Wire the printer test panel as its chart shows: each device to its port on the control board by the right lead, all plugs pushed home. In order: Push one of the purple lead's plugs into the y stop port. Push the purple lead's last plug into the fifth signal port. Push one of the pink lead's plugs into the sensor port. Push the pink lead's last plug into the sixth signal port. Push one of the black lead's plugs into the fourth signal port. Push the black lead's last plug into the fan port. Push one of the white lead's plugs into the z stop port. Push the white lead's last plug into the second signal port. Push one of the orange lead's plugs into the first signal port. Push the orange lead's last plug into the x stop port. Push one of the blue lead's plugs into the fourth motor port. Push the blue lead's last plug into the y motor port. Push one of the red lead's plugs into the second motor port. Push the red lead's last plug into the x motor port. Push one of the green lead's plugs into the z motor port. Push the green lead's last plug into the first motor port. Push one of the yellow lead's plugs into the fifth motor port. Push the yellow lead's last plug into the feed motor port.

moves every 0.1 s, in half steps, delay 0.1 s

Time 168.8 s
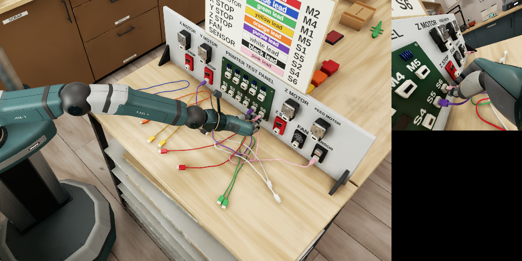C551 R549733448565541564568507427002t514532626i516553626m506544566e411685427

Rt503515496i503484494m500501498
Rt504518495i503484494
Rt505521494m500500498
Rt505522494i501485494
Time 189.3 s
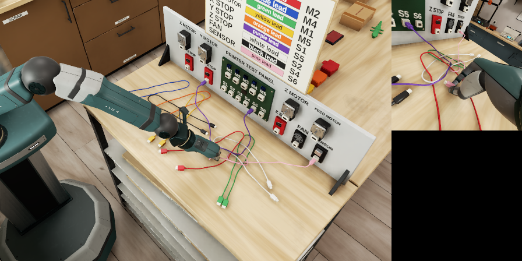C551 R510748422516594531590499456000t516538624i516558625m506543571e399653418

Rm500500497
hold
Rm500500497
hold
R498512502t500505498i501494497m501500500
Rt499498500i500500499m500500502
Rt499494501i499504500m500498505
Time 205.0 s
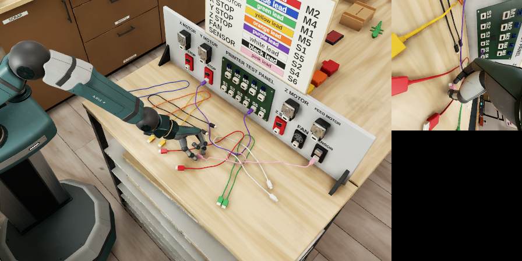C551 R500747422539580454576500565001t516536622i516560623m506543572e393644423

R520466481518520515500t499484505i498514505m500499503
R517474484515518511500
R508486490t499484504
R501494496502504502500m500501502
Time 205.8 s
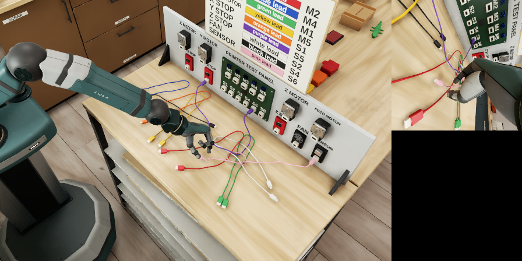C551 R503739418524589460585501553013t515527624i515566625m506544574e393644421

R483516506487486488500i500495500
R479520505483482487500t500504500i500494500
R480518504485484489500t500503500
R486514503488490490500t500503500i500497500
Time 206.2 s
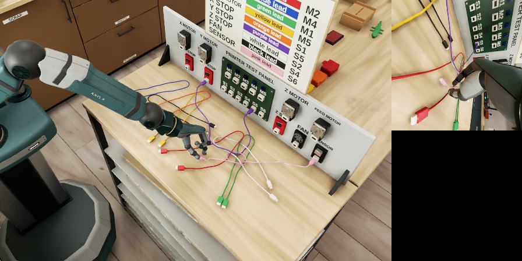C551 R500742419534583455579500561004t515533624i516559626m506544574e392643421

R494506501495494495500i501496499
R498502500498498498500t500506498i501493497m500500498
Rt500502500i500501500m499500500
Rm500500501
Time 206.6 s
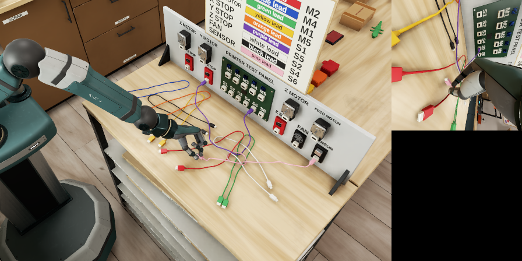C551 R499744419540579453576500565000t515537624i517554625m506544574e391642422

Rm500500501
hold
hold
R500506500
R500512500
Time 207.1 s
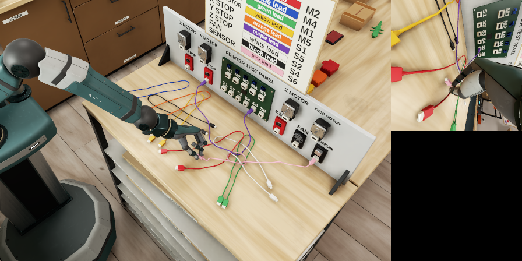C551 R499744419540579453576500565000t515538624i516557626m506544574e391642422

R500512500
R498512500
hold
hold
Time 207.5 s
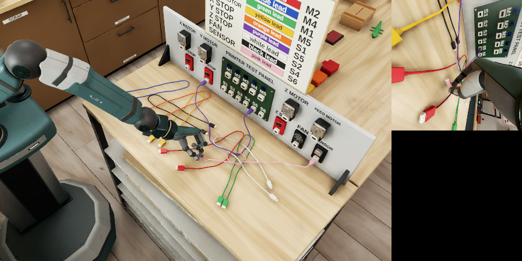C551 R499745419541578453576499565000t515538624i516555625m506544574e392643422

R500510502
R503510503
R503510505i500503501
R503510505
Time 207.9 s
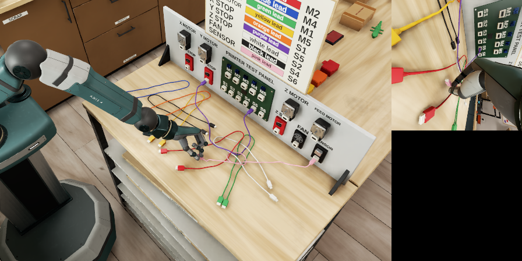C551 R499745420541578453576499565000t515538624i516554625m506544574e392643422

R505512505i499505502
R505512505500498502500i499505502
R505512505i499505501
R505508503
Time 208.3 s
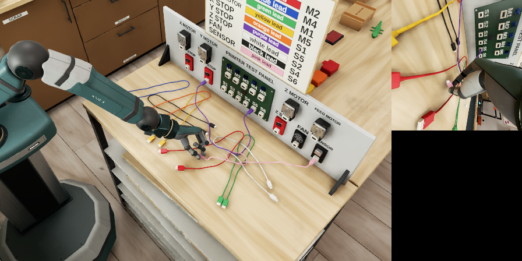C551 R501746421541578453576499565000t515538624i516559626m506544574e393644422

R505506503
R505504503i500499500
R505502505i500498500
hold
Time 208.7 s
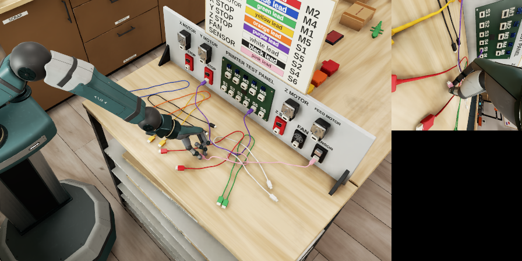C551 R502747422541579454576500566000t515537624i516559626m506544574e394645423

R502502502i500498499
hold
hold
Ri500499500
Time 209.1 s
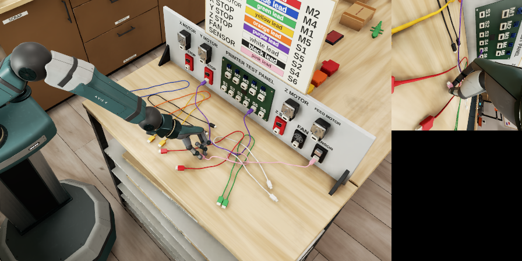C551 R502747422541579454575500566000t515537624i516557626m506544574e394646423

hold
hold
R498498498503504495500i500498500
R495494495510508488500t501501500
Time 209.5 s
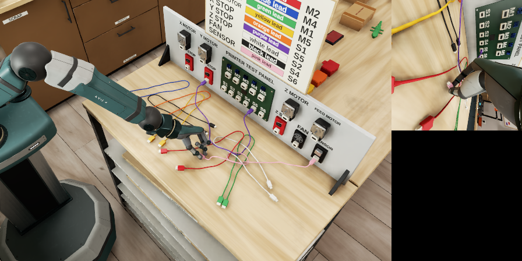C551 R502747422541579454576499565000t515537624i516557626m506544574e394646423

R490490492514512479500
R488486490519514473500t501501500
R490488490518512478500
R494492491513508483500i500501500
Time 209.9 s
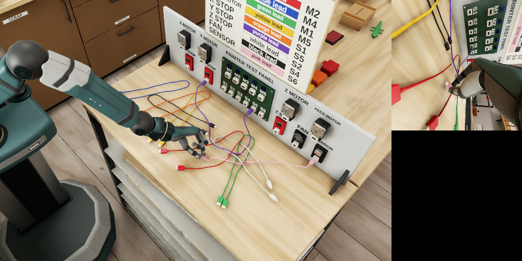C551 R500745421549577459580480557000t515538624i516556626m506544574e392644422

R497496495506504490500
Rt500499500
hold
hold
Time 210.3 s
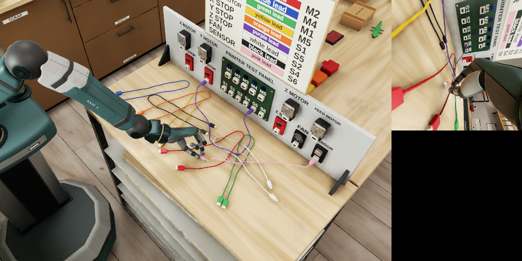C551 R500744420552576461580474554000t516537624i516556626m506544574e392643421

hold
hold
hold
hold
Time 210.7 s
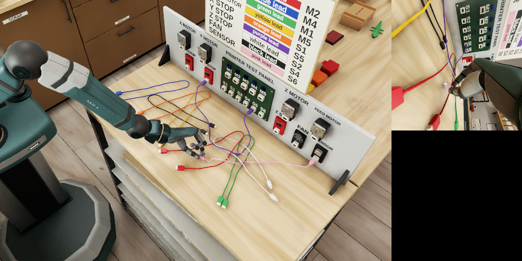C551 R500744420552576460580474554000t516537624i516556626m506544574e392643421

hold
hold
hold
hold
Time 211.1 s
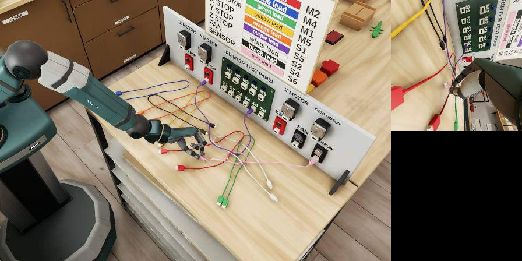C551 R500744420552576460580474554000t516537624i516556626m506544574e392643421

hold
hold
R500500498
R495502497
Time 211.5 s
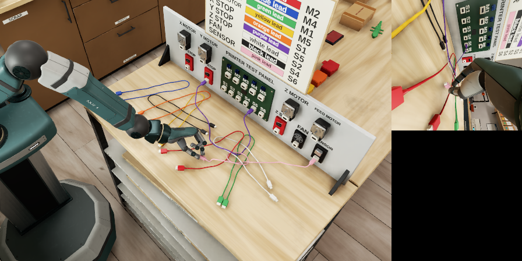C551 R500744420552576460580474554000t516537624i516556626m506544574e392643421

R492506493
R493508495500502500500
R498508498
R500506500500500500500
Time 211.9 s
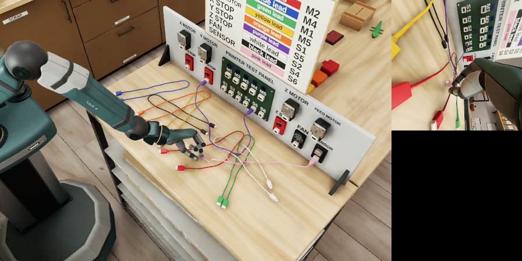C551 R499745419552576460580474554000t516537624i516556626m506544574e392643421

R500506500
R500504500
hold
R503502503
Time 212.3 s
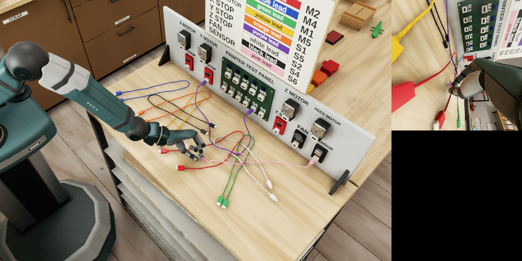C551 R499746419552576460580474554000t515537624i516557626m506544574e393644421

R505502505
R505504505
R505504505i500500499
R505506505500500500500
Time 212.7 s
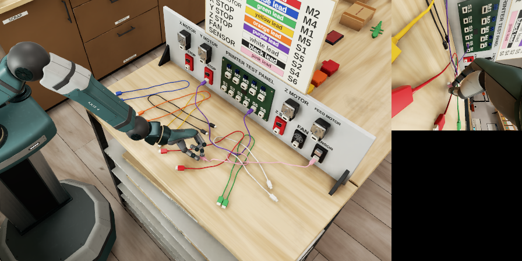C551 R500746420552576461580474554000t516537624i516557626m506544574e393644421

R505508505
R505506503
R502506502i500499500
hold
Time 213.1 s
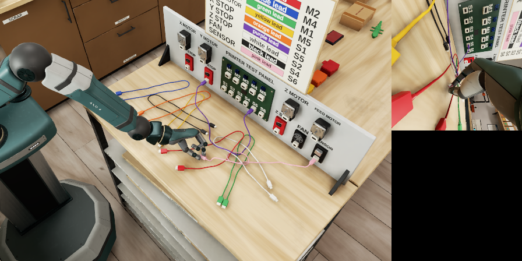C551 R501747421552576461579473555000t516537624i516557625m506544574e394645422

Rt500503499
R502504498498500502500t501505499i501496499m500500497
hold
R500504498500500500500t501504499m500500497
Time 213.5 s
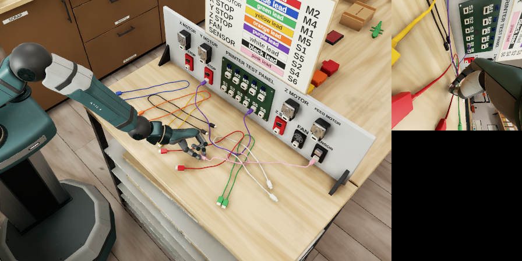C551 R501747421552576461579474555000t515538624i516557625m506544573e394646422

Rm500500497
Rt500503499m500500497
Rm500500497
R502498500m500500497
R502492502t501502499m500500497
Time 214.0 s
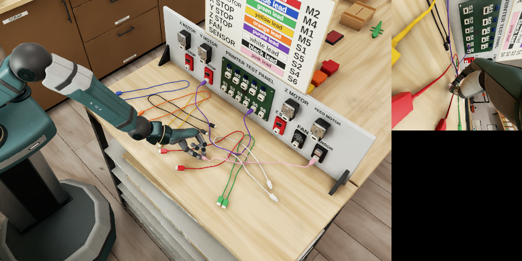C551 R501747421552576461579474555000t515540624i516557625m506544569e394646422

R500488498t501503499i500496498
R494486493i500498499
R490490490500502500500t501500500m500500501
R487496488
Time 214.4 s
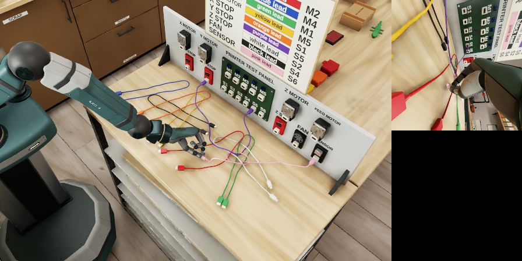C551 R500745421552576461580474555000t515541623i516554624m506544566e393644422

R492498492
Rt500501500
Ri500499500
Rt500502500m500500499
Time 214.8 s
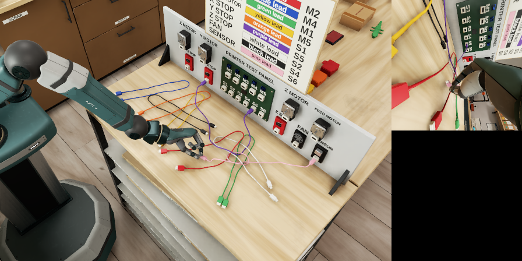C551 R499744419552576460580474554000t516541623i516554624m506544567e392643421

hold
Rt500496501i500502501m500498505
Rm500497505
hold
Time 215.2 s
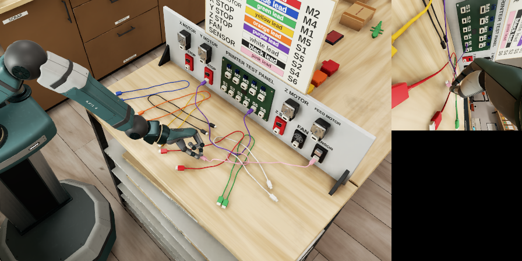C551 R499744419552576460580474554000t515541623i516555624m506544567e392643421

Rm500500502
hold
Rm500501501
Rm500501501
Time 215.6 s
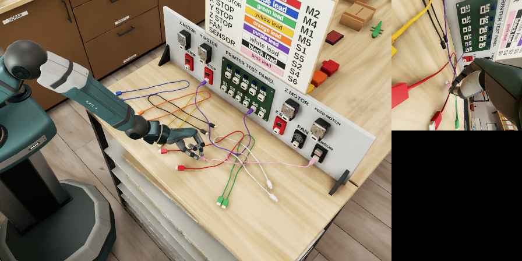C551 R499744419552576460580474554000t515537624i516556625m506542572e392643421

Rm500501501
Rm500501501
Rm500501501
hold
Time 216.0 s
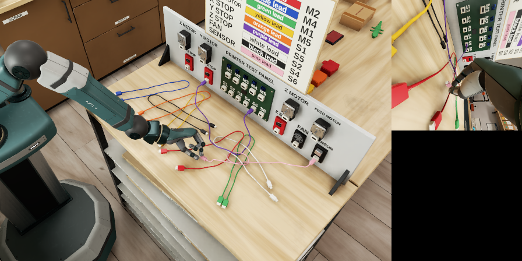C551 R499744419552576460580474554000t515537624i516556625m506543573e392643421

hold
hold
hold
hold
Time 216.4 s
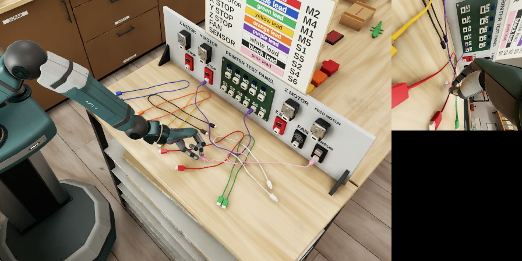C551 R499744419552576460580474554000t515537624i516556625m506544574e392643421

hold
R507500494487494517500t500502500i500499500
R510502492478486531500t500505500i500496500
R507504492483490526500
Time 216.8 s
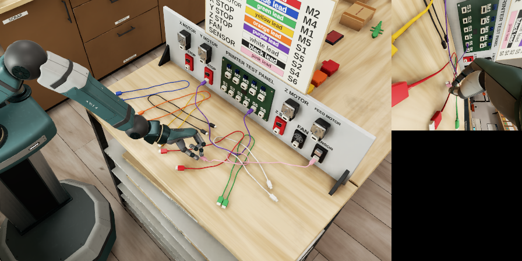C551 R499744419551576460580475555000t515537624i516556625m506544574e392643421

R499508494t499504500i500495500
R497510497498500502500t500503499i501496499
R500508500t500508497i501492497m500500498
R505506505t501507498m500500497
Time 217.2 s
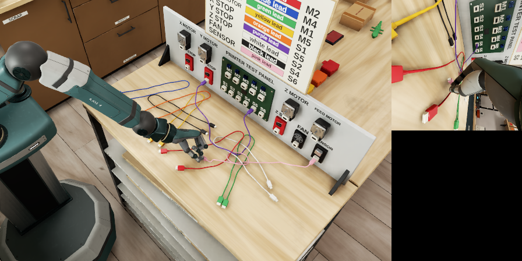C551 R500746417542579455579493561000t515541625i516553626m506544574e392644421

R506504507500498500500t501505499i501496499m500500497
R506502507m500500497
R508500507m500500497
R508500507t500504498m500500497
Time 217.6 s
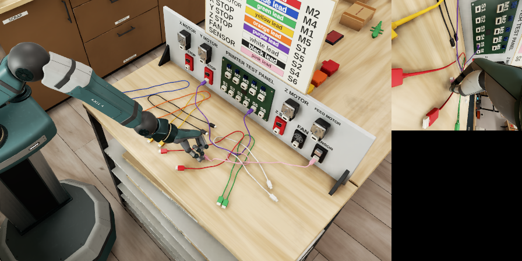C551 R501747419542578455579493562000t515542625i517553626m506544571e393645421

R506500507
R506502507
R505502505500498500500i500496499
R505502505t500504499
